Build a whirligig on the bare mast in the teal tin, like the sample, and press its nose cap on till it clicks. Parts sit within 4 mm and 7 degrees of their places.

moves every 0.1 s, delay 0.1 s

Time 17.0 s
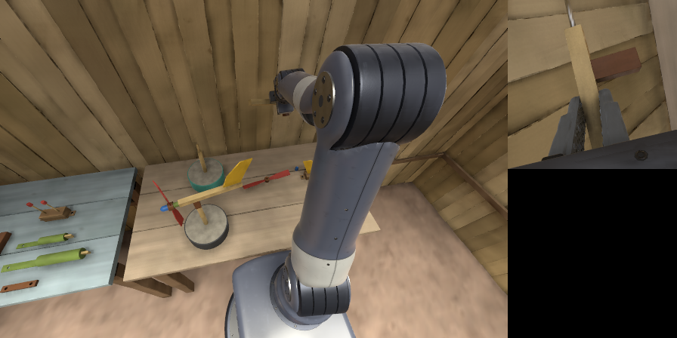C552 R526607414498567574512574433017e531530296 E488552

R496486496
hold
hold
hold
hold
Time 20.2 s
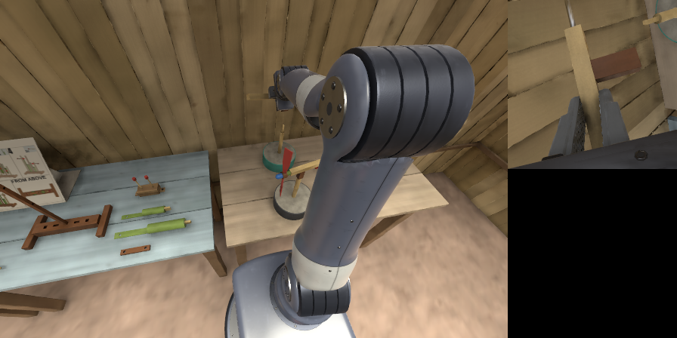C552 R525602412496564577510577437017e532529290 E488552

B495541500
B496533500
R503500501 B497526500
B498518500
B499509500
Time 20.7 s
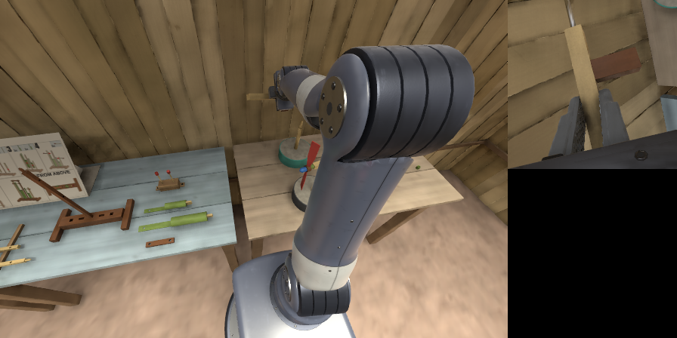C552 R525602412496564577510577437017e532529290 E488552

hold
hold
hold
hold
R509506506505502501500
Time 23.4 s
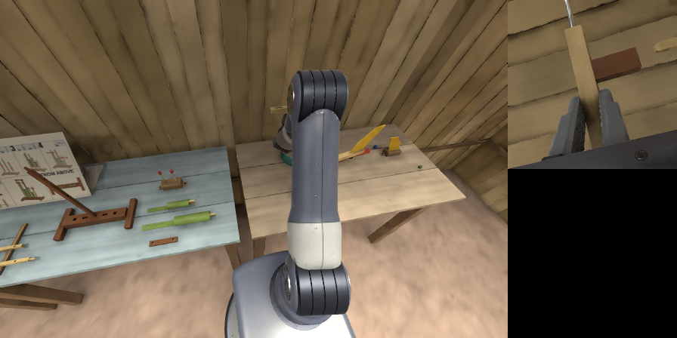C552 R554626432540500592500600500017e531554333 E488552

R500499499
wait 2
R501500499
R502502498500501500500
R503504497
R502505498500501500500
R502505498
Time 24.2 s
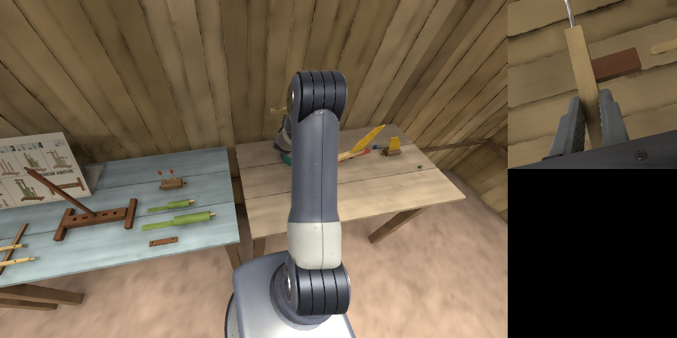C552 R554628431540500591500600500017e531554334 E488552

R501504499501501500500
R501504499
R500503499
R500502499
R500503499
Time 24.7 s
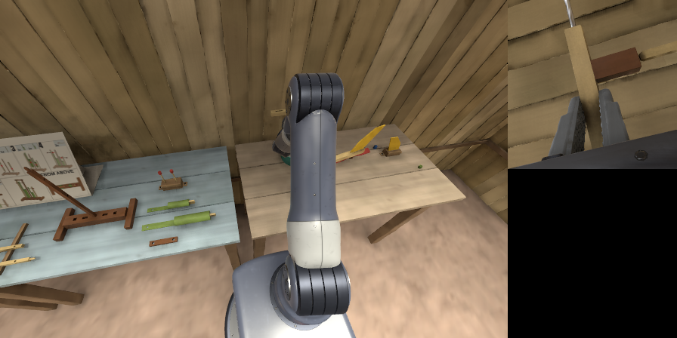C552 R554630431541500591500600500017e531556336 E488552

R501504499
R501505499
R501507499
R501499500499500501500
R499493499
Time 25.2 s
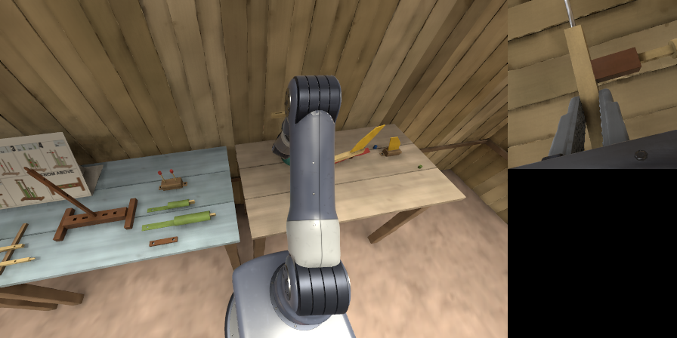C552 R555633431542499591501600501017e531558337 E488552

hold
hold
hold
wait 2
R501498499499501500500
R501496500
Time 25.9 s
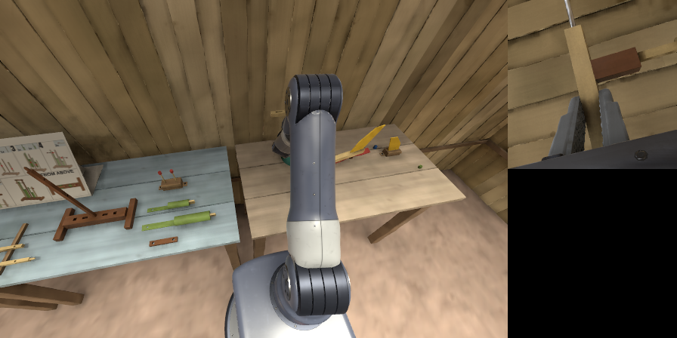C552 R554631431542499591501600500017e531557336 E488552

hold
hold
R501500499
R501501499
R501502499
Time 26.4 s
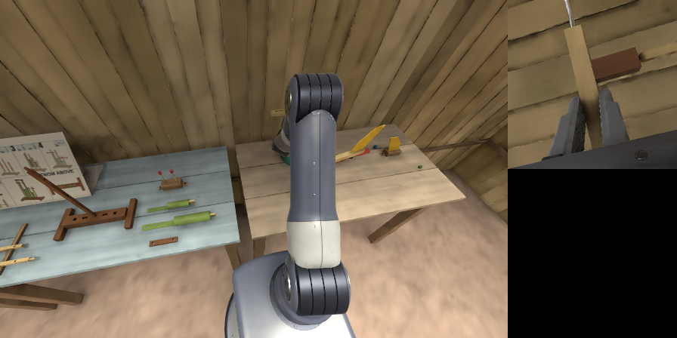C552 R555630431542500591500600500017e531556336 E488552

R500502499
R500502499
R500502499
R500504499500500501500
R500504499
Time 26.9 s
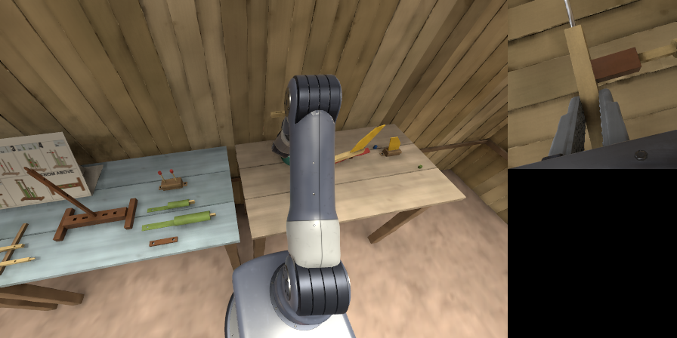C552 R555632431543500591501600500017e531558337 E488552

R500504499
R500505499
R500505499
R500505499
R500504499
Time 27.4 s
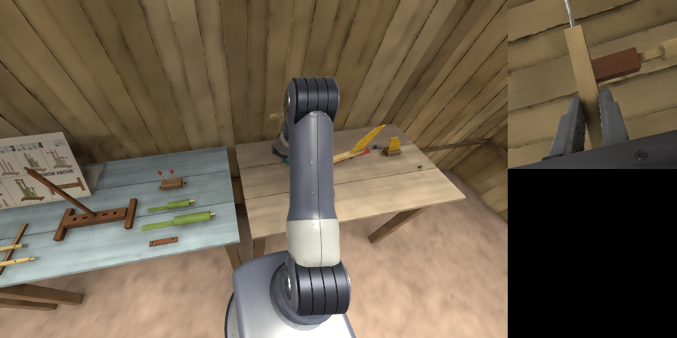C552 R555635431543500590500600500017e531560338 E488552

R500504499
R500504499
R500505499
R500505499
R500505499
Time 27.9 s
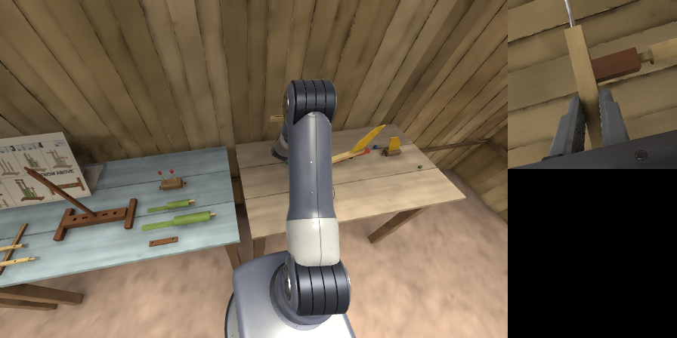C552 R555638431543500590500600500017e530562340 E488552

R500504499
R500504499
R500503499
R500503499
R500502499
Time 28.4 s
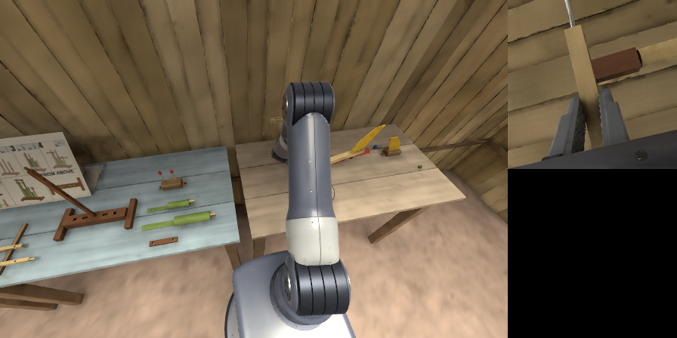C552 R555640431543500591500600500017e530563341 E488552

R500501499
R500502499
hold
hold
R500499499500500500500
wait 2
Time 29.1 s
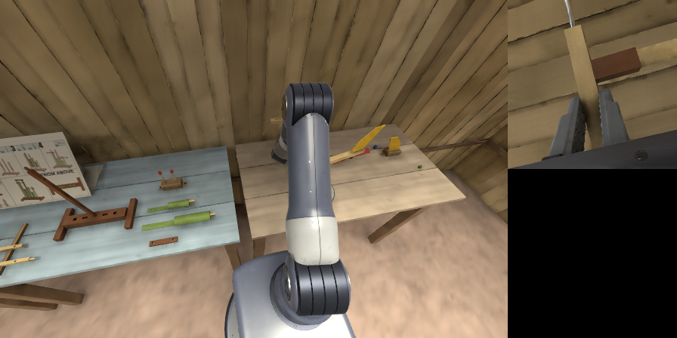C552 R555641431543499590501600500017e530564342 E488552

hold
R500499499500500500519
hold
hold
hold
R500500497
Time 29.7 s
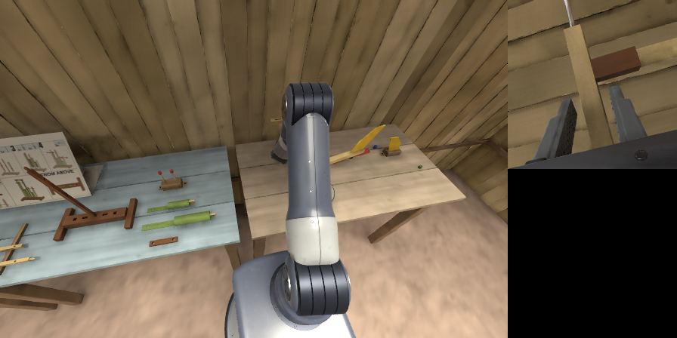C552 R555641431543499590501600500036e530564342 E488552

R495501485499500501500
R493499473497501500510
R503487475491502497500
R516474484486503495500
R524464498485502495500
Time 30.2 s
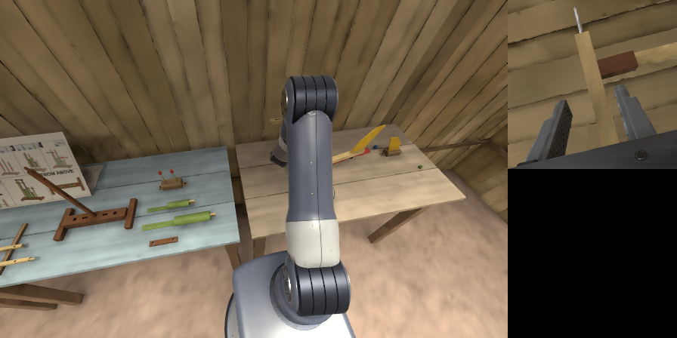C552 R555637423545507589503600491046e529558337 E488552

R525460511487500495500
R526458519488499495500
R524460520489498496500
R523462519491496497500
R522465517492495497500
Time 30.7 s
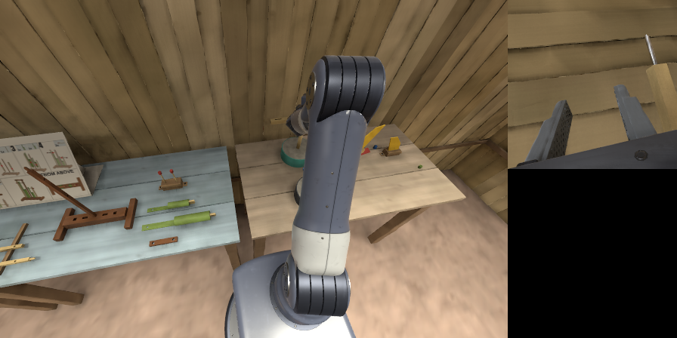C552 R568616430545524586512594468046e536543321 E488552

R519471513494495497500
R514478509497496498500
R508488504499498499500
hold
hold
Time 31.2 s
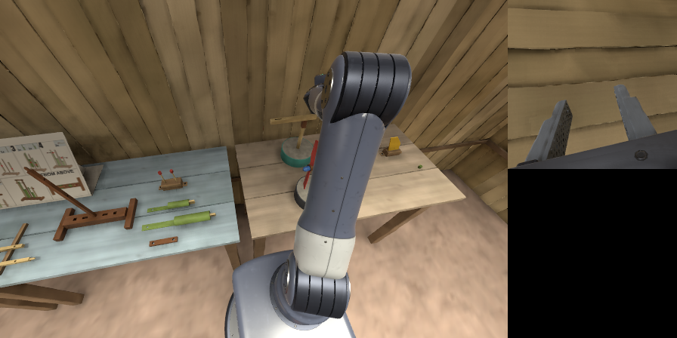C552 R576605436541529587517591461046e541540316 E488552

hold
hold
hold
R500501499
hold
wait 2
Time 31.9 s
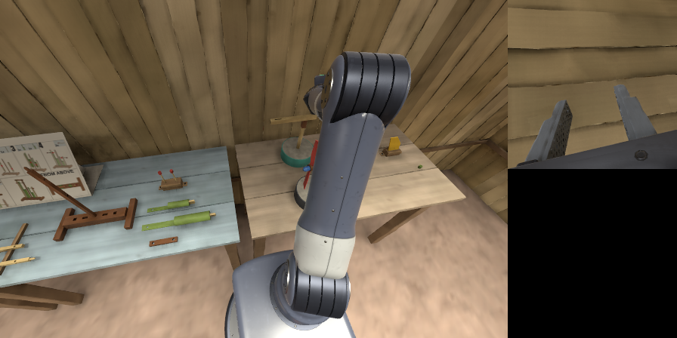C552 R576606436541529587517591461046e541540316 E488552

B501497500
B502488500
B504476500
B507464501
B509454501
B510446501
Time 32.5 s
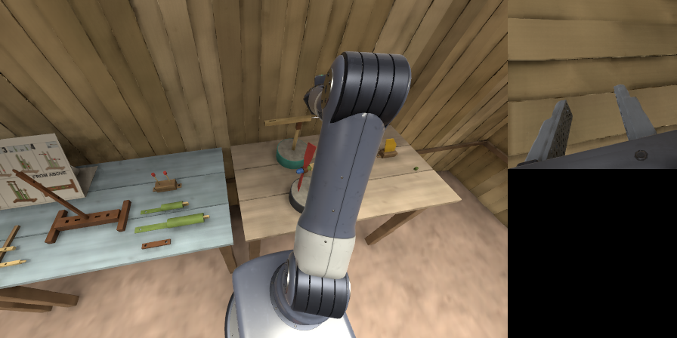C552 R576606436541529587517591461046e541540316 E488552

B511441500
B512439500
B512440501
B511443501
B510448501
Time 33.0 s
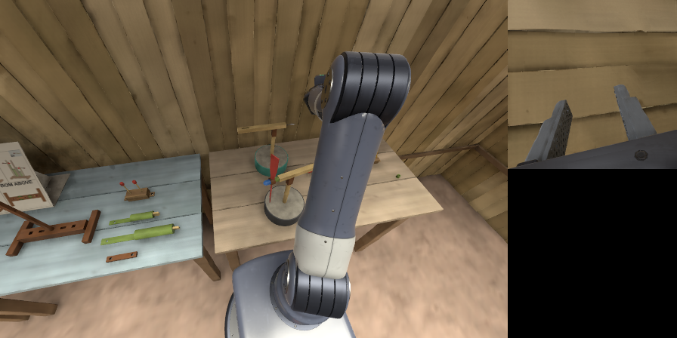C552 R576606436541529587517591461046e540540316 E488552

R500499499 B508456500
B506468500
B504479500
hold
hold
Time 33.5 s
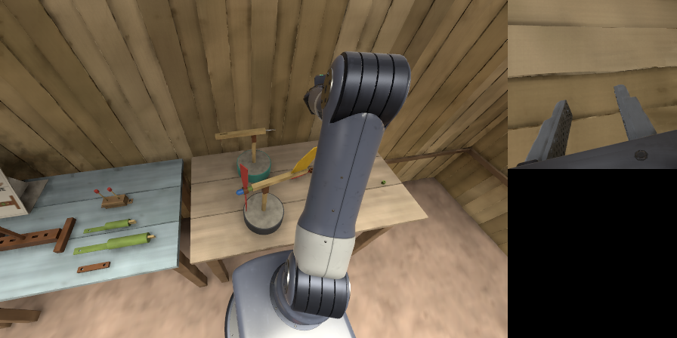C552 R576606436540530587517591461046e540540316 E488552

hold
hold
hold
R511511494495498499500
R523523488490497498500
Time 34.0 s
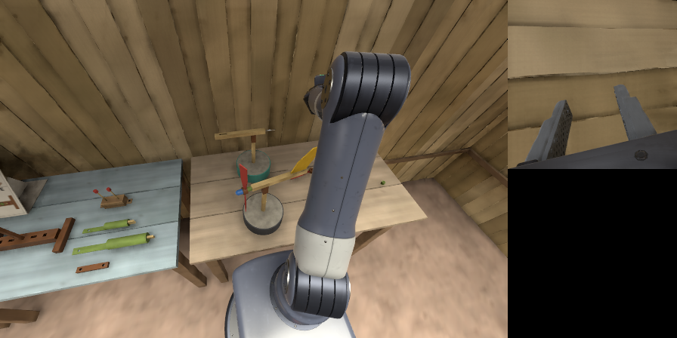C552 R576606436541529587517591461046e541540316 E488552

R533532484487496497500
R535535482486495497500
R537537479485494497500
R538539478484494497500
R536537479485495497500
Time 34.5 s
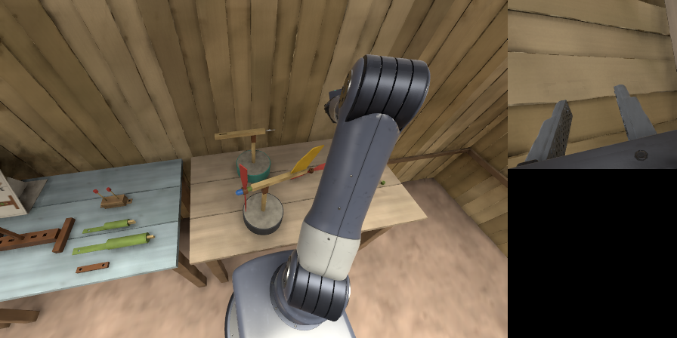C552 R592623428535548580525578443046e550542317 E488552

R537538477485494497500
R538537476485494497500
R538538476485494498500
R536536477486494498500
R536537475486494497500
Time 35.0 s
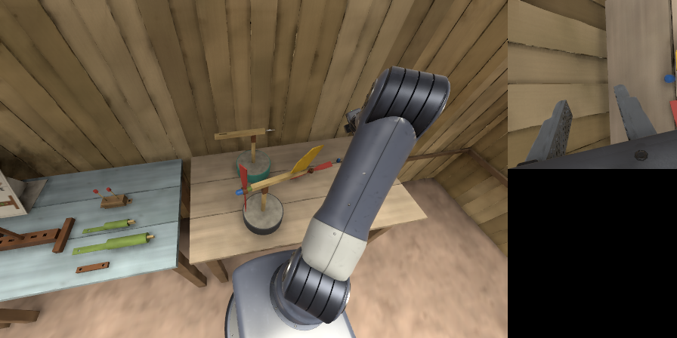C552 R612643416529567568536558427046e562548320 E488552

R536536475486494497500
R536536475486494497500
R536536475486494497500
R535535476487494498500
R536536475487493498500
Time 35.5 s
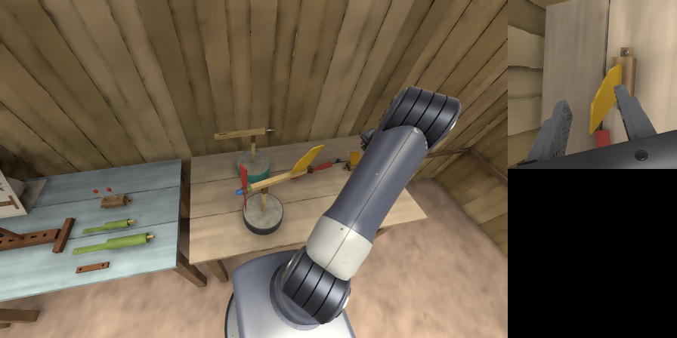C552 R631664403525582551548535420046e576559323 E488552

R535536475487493497500
R534536475486494497500
R533536477487494497500
R531537479488494497500
R527535483489494498500
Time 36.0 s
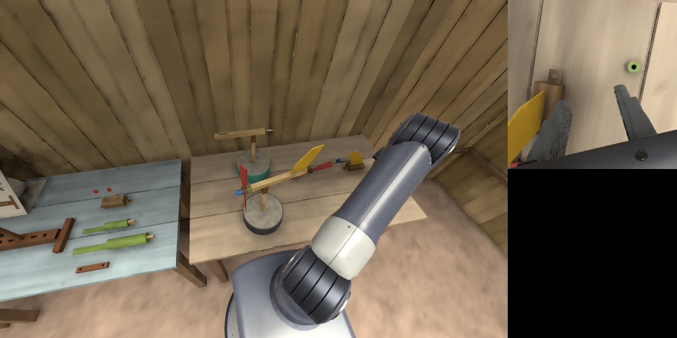C552 R650684389523592532559513420046e590575325 E488552

R521529488491496498500
R514521493494497498500
R506511496
R501503498
hold
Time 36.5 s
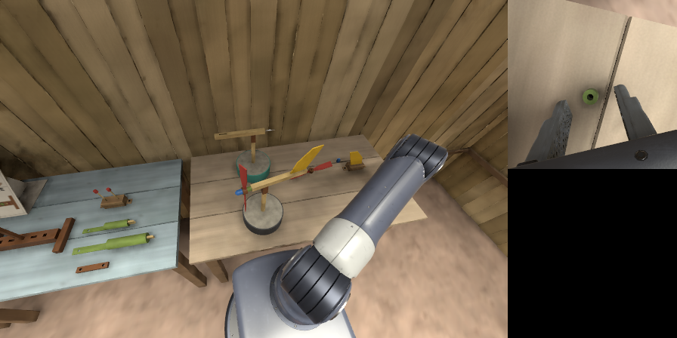C552 R660699384524595521565500424046e596590327 E488552

hold
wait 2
R499498500
hold
R499498500
hold
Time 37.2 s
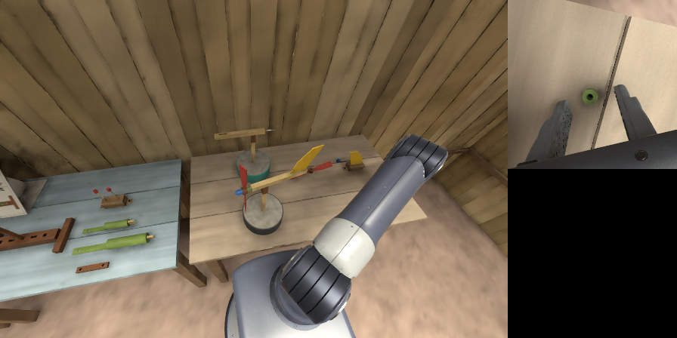C552 R660698384524595521565500424046e596590327 E488552

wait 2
R500505502
R501511503499500500500
R501512503
R501510502
R500505501
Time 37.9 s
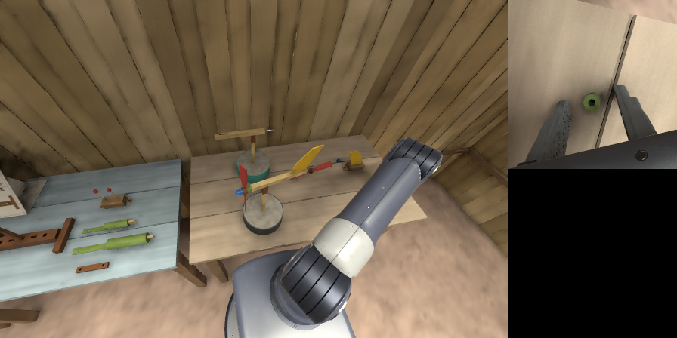C552 R660702385524595520565500424046e597594328 E488552

hold
hold
R500499500500500500460
R500499500500500500460
R499499499501500500460
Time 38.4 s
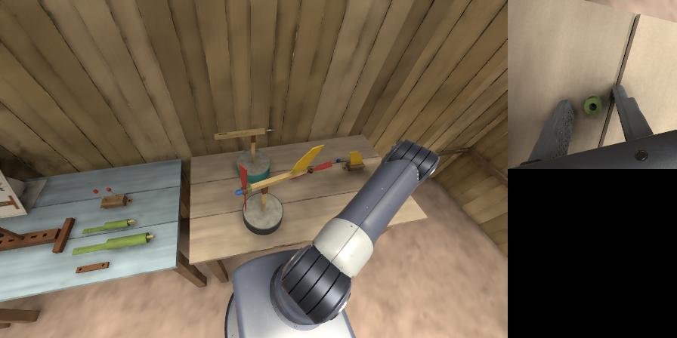C552 R661704386524595520565500424038e597596328 E488552

R500499499501500499467
hold
R499499500
R498496500
R496484500499500502500
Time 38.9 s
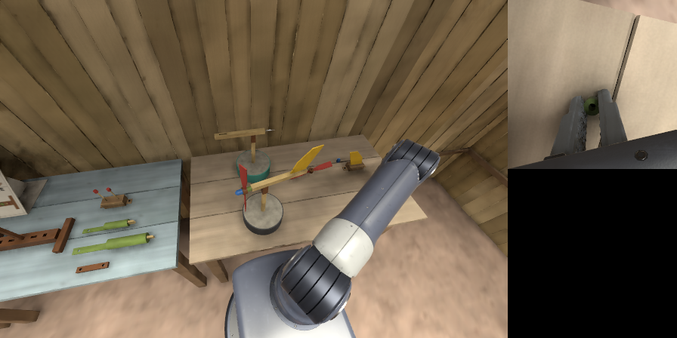C552 R661704386524595521565500424015e597595328 E488552

R491471501498501505500
R476465504497502510500
R462467507496503515500
R453471509496503517500
R451475509496503518500
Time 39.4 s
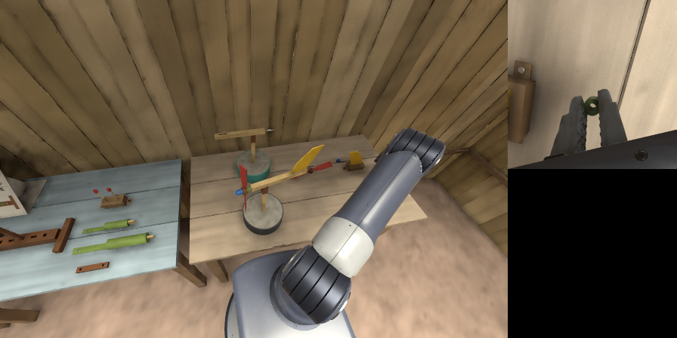C552 R649689388509598516562507422015e593586328 E488552

R447476510495504518500
R447477510495504518500
R446478511496503518500
R447479510496503518500
R446479510495503518500
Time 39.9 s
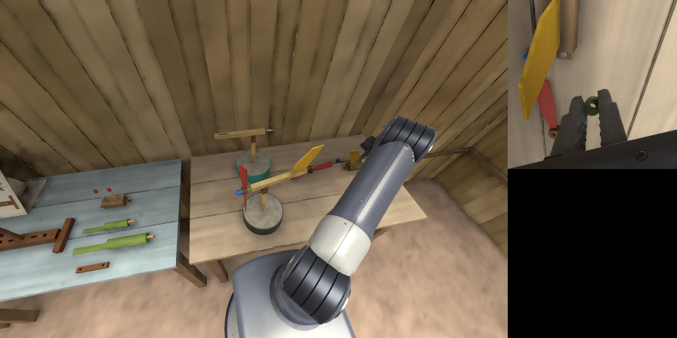C552 R621677394477597509552520417015e586580332 E488552

R446478510495502518500
R448478510496502518500
R448478510496503518500
R447478511495503518500
R447478511495502518500
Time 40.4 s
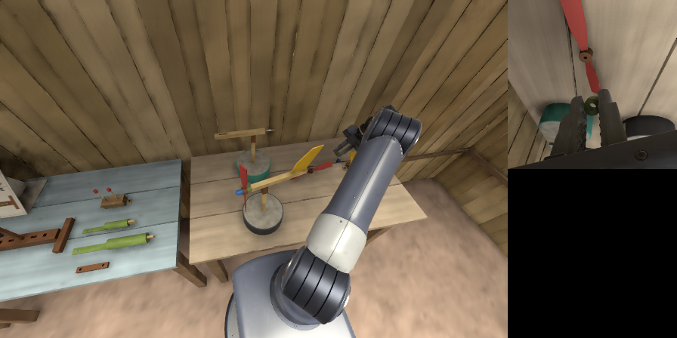C552 R592665401447585503540527412015e580579336 E488552

R448478510495502518500
R449478510495502518500
R448477511495502518500
R449477510495502518500
R448477509494502518500
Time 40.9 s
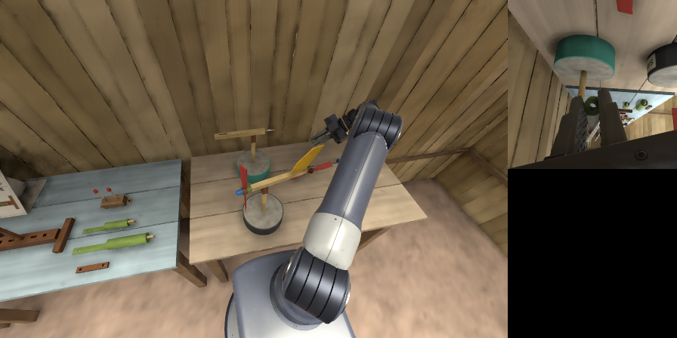C552 R564653407423563498526530408015e573580340 E488552

R449479509494501518500
R452480508495501517500
R456482506495501515500
R464486504496501512500
R473491502497500509500
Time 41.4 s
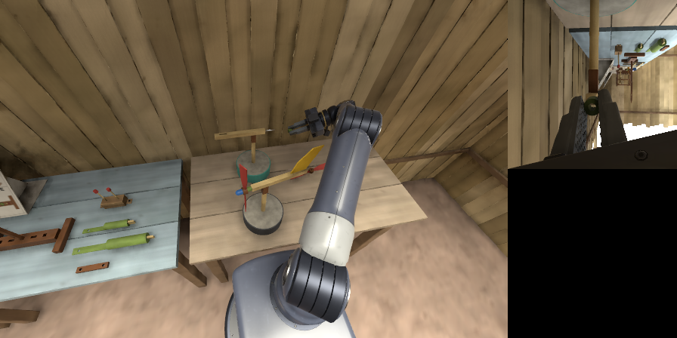C552 R538642412407537495516527405015e565581345 E488552

R486495500498500505500
hold
hold
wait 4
R500500498
hold
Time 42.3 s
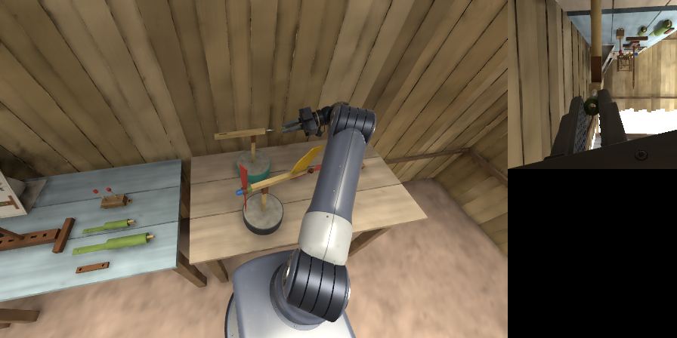C552 R533641413405531494514525404015e562582346 E488552

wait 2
R499499499
R497499500
R495499500
R494500500501500499500
R494500499
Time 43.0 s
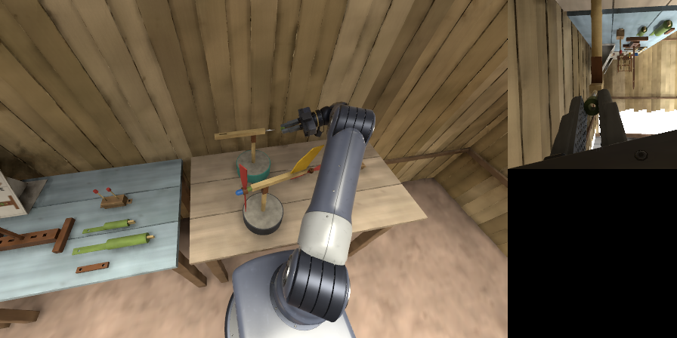C552 R532641413405531494514525404015e562582347 E488552

R494499499
R494499499
R494499499
R494499498
R495500498500500499500
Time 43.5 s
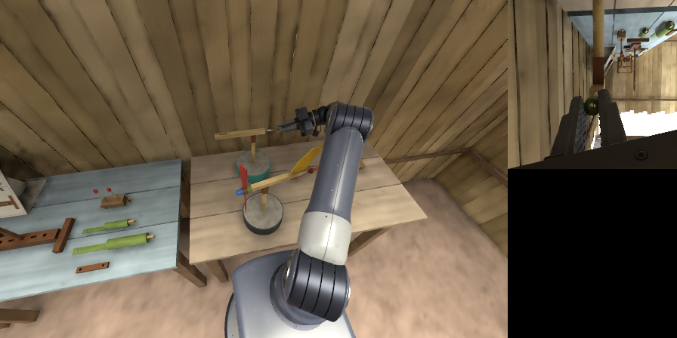C552 R529641413405532495514526404015e560581347 E488552

R496500498
R496499498
R496499499
R496499499
R496499498
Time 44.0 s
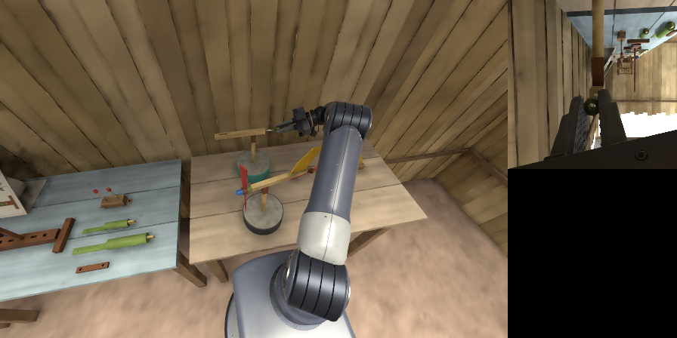C552 R527642413406533495514526404015e559579347 E488552

R495499498
R494499498
R494498498
R494498498
R494499498
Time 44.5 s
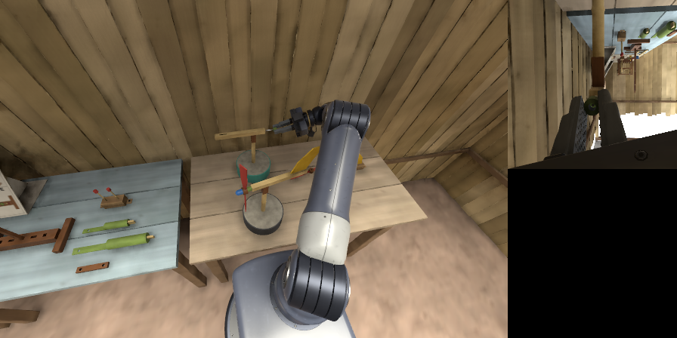C552 R524642413406533495514526404015e557578346 E488552

R501499499
hold
hold
hold
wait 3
R502499499
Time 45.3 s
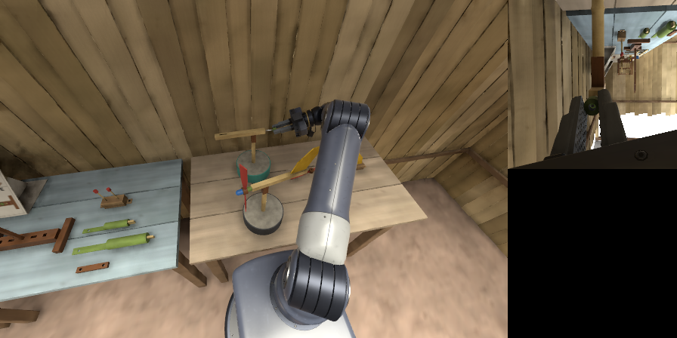C552 R524642413406533495514526404015e557578346 E488552

hold
hold
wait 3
R499499498500499500500
R497499498
R495499498
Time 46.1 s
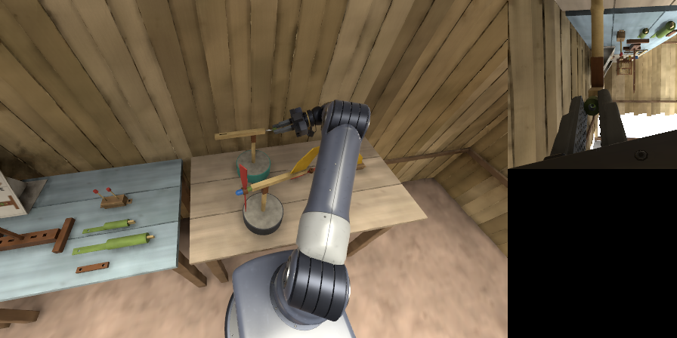C552 R524642412406533494515526404015e557578346 E488552

R494499498
R494499498
R494499498
R494499498
R494499498
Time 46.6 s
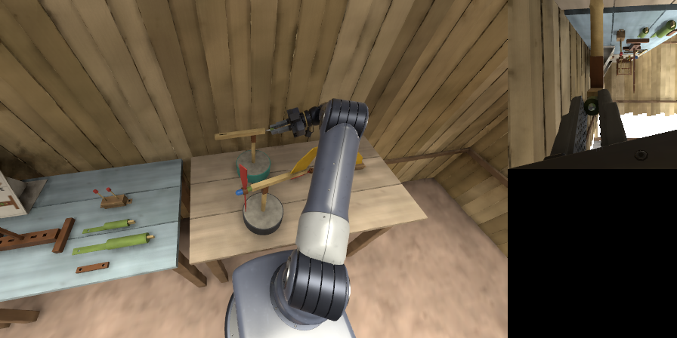C552 R521642412406533494515525404015e556577346 E488552

R494499498
R494499498
R495499498
R495498498
R495498498
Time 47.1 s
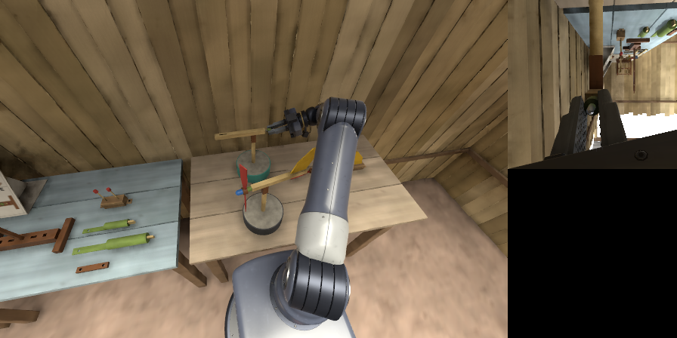C552 R518642412406533494515525404015e554576346 E488552

R495499498
R496499499
R497498499
R497499499
R497499498
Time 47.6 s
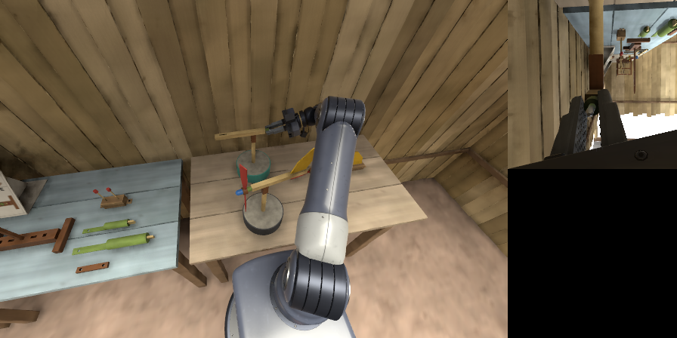C552 R516642411406533494515525404015e553576346 E488552

hold
hold
R498499499500500500516
hold
hold
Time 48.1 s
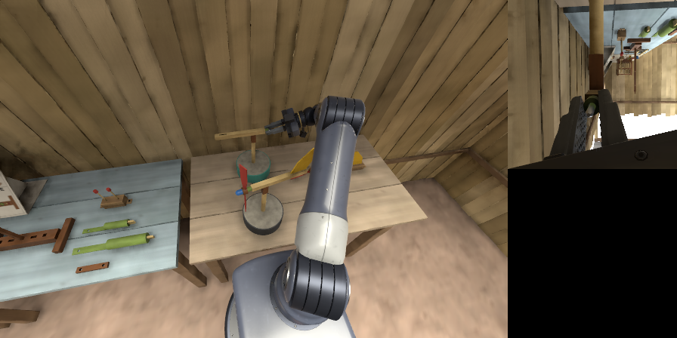C552 R515642411406533494515526404020e553575346 E488552

hold
R502498499
R516494499
R530490500500500499513
R538494502499502494500
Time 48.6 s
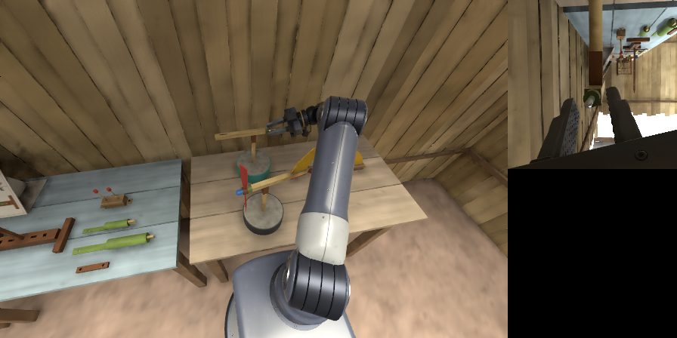C552 R520640411406533494515525404031e554575346 E488552

R540501503497505487500
R539506502496506484500
R538508502496506483500
R538510502496506482500
R538511501497506483500
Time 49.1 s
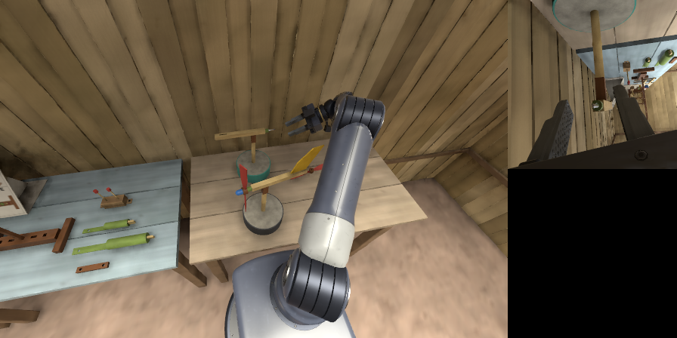C552 R541642413417555499511516402044e561573342 E488552

R537511501497506483500
R537511501496506483500
R537511501496506483500
R538512500496506482500
R538512500497506482500
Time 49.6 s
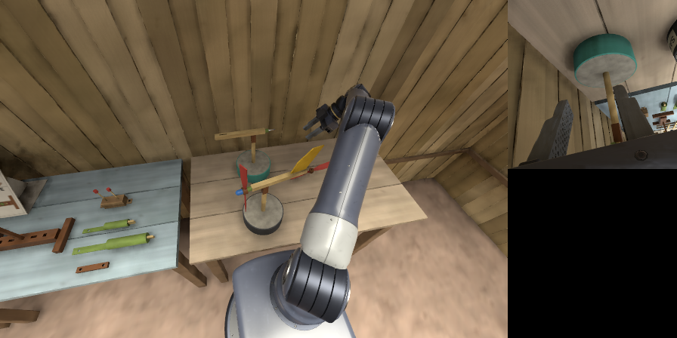C552 R562649414438579502504506400044e565572340 E488552

R537511500497506483500
R538511500497506483500
R537511500497506483500
R537511499497506483500
R538511499496506482500
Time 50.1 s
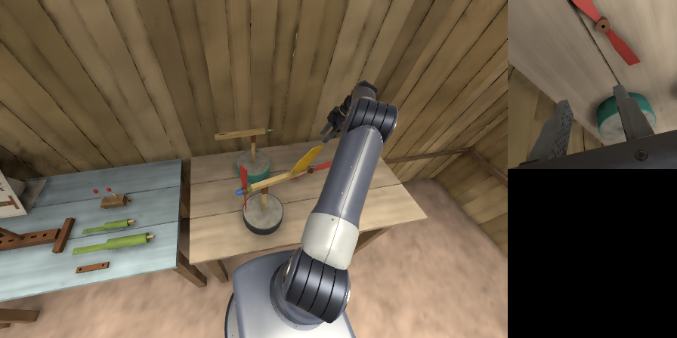C552 R583656414466594502493500400044e567573340 E488552

R538510498496507482500
R538510498497507482500
R538511498497506482500
R537511498497506483500
R536511498498506483500
